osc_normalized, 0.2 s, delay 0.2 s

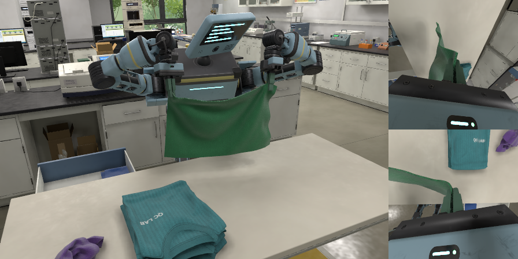R 434 -210 1194, 35 0 -94, 39 -91 14, 3. L 435 208 1186, 33 -16 -93, 94 6 33, 3. Base. Camera 1609 -358 1516, -91 18 -37, 21 98 -3

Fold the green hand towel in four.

[0.000, 0.000, 0.000, 0.000, 0.000, 0.000, 0.97, 0.000, 0.000, 0.000, 0.000, 0.000, 0.000, 0.96, -0.064, 0.171, 0.074]
